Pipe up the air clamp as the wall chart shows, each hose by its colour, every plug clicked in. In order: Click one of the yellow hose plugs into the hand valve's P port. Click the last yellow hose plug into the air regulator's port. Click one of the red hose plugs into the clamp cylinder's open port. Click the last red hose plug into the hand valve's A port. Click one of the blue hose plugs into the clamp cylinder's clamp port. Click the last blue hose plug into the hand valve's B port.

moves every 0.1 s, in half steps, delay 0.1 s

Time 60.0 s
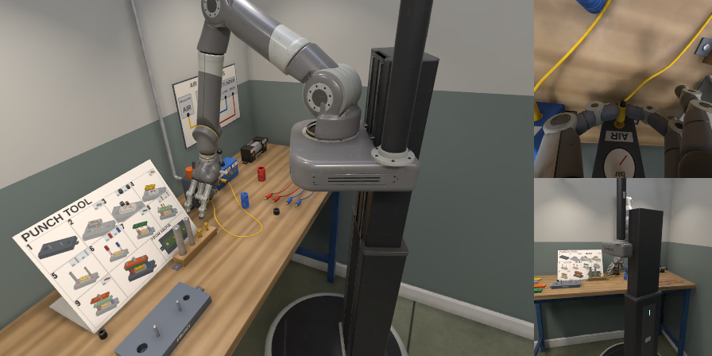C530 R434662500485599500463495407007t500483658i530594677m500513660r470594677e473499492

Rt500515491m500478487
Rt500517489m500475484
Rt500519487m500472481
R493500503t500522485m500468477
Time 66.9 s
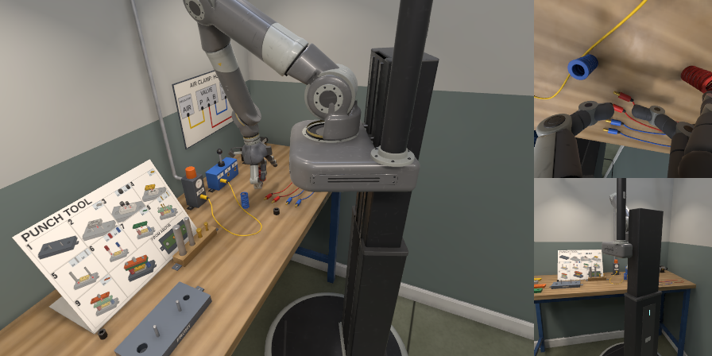C530 R488653510513599498528498596026t500474658i530625657m500524660r470624657e465495472

R512502502500560500500
R512502502500558502500
R512502502500558502500
R512502502498558500500
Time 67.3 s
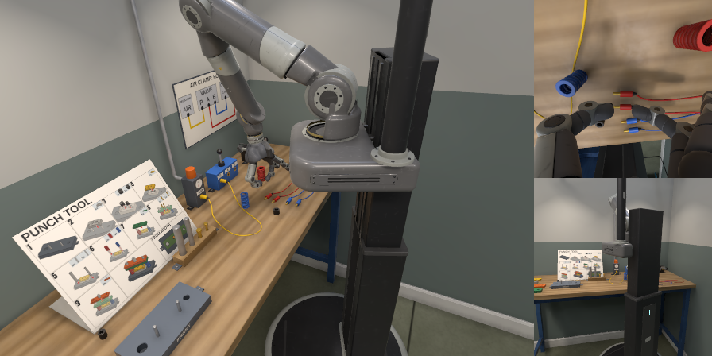C530 R490653511510599493568499573026t500474658i530625657m500524660r470624657e463498473

R512502502500558500500
R510502502500558502500
R512502502500558502500
R512502502500558500500
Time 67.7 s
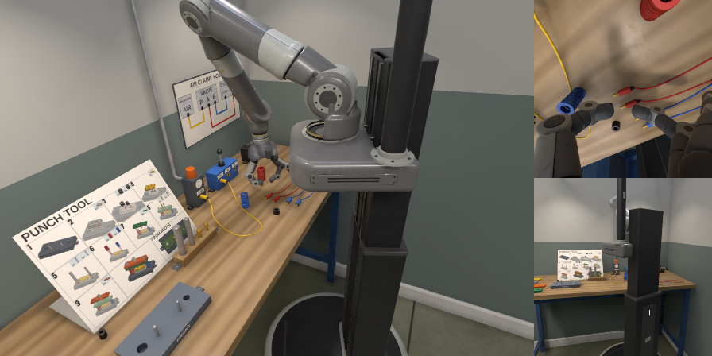C530 R493654511505599489594499535026t500474658i530625657m500524660r470624657e462501475

R510506502500552500500
R506520501500532500500
R504534501500514500500
R500526500
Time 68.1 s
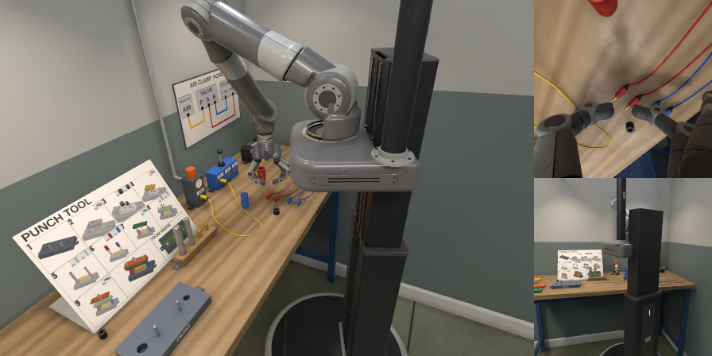C530 R495656511500599488600499498026t500474658i530625657m500524660r470624657e461504478

hold
R500498498500500502500
hold
R500500502500500500500
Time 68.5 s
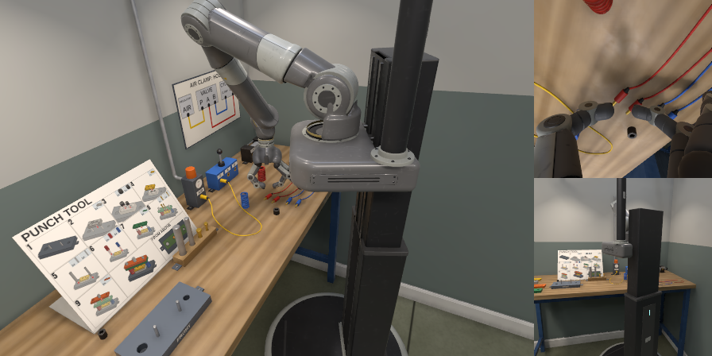C530 R495659511500599488600500496026t500474658i530625657m500524660r470624657e461507480

R500500500
R500502498
R500516500506502499500
R500532502510506500500
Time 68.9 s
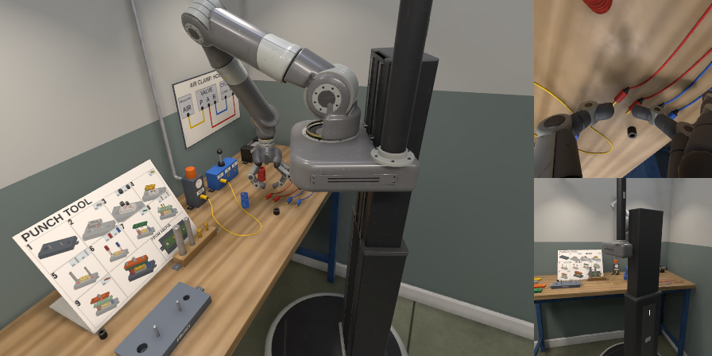C530 R495659511500599488600500496026t500474658i530625657m500524660r470624657e461507480

R500538500510506500500
R500536500508504499500
R500528500
R500520500
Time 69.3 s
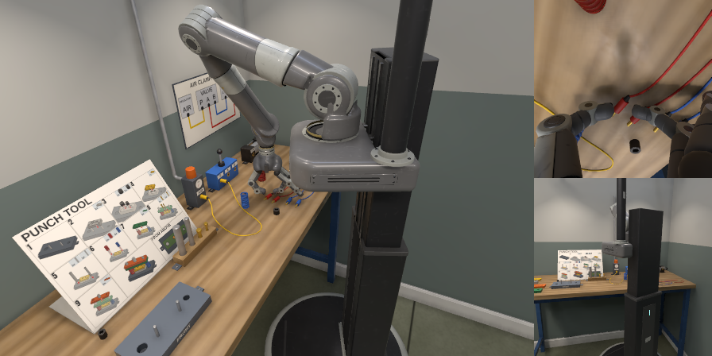C530 R495667512500600494600500492026t500474658i530625657m500524660r470624657e457514480

R500514500
R498512500
R498508500
hold
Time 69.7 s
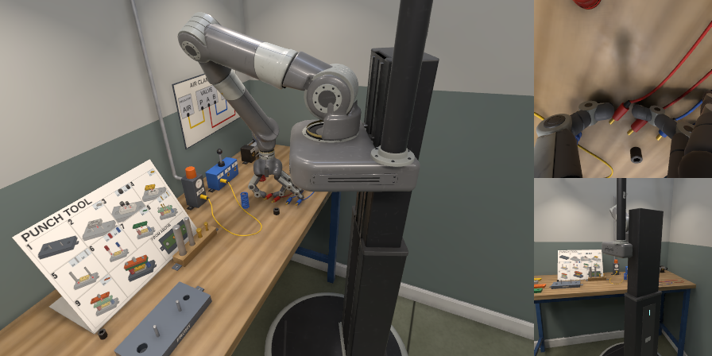C530 R495671512500600495600499492026t500474657i530625657m500524660r470627655e456518480

Rr500497503
Rm500500501
Rr500496504
Rt500500501
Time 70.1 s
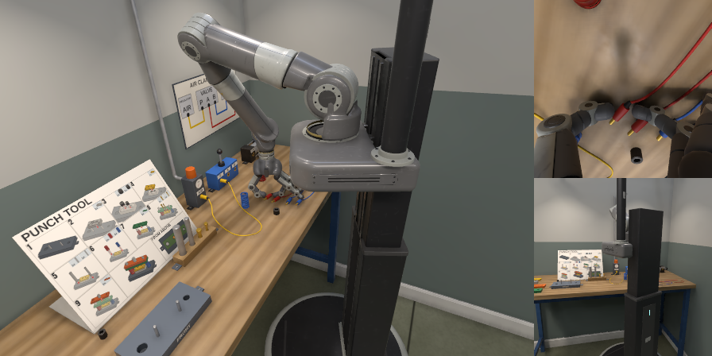C530 R495671512501600495600499492026t500475657i530625657m500524659r470627655e456518480

Rt500503501m500496501r500497503
R500506500t500504501r500498502
Rt500504500m500495500
R500508498t500503500m500495500
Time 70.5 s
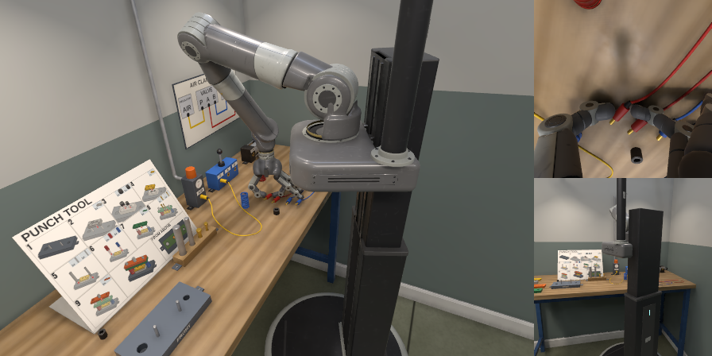C530 R495671512501600495600499493022t500476657i530625657m500521660r470626655e456517480

Rt500503500m500495500
Rt500498500m500500501
Rt500507497i500496503m500488494r500496504
Rt500515492i500493506m500476485r500493507
